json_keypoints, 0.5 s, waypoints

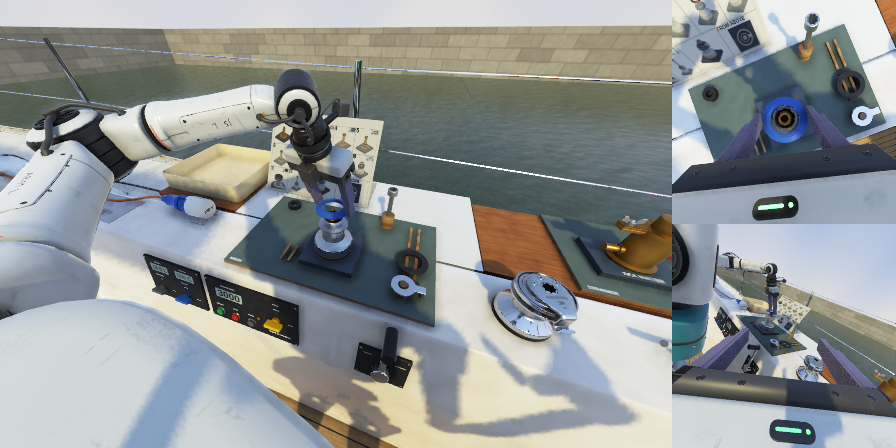R 258 -301 275, 49 87 -7, 86 -46 21, 128. L 510 291 176, 36 0 -93, 0 -100 0, 82. Base. Head 33 40. Camera 141 46 491, 64 41 -65, 54 -84 0
{"right": {"points": [199.8, -405.5, 283.3, 194.4, -266.6, 259.7, 321.8, -335.3, 290.3]}, "left": {"points": [467.0, 291.3, 288.3, 510.0, 240.6, 176.2, 510.1, 342.3, 176.4]}, "base": [0.0, 0.0, 0.000], "head": [0.574, 0.705]}

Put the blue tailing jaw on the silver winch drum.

{"right": {"points": [198.8, -405.3, 283.6, 193.4, -266.4, 259.9, 320.9, -335.1, 290.6]}, "left": {"points": [467.0, 290.9, 276.8, 510.2, 242.1, 164.9, 510.3, 339.9, 165.0]}, "base": [0.6, -0.4, -0.001], "head": [0.572, 0.705]}
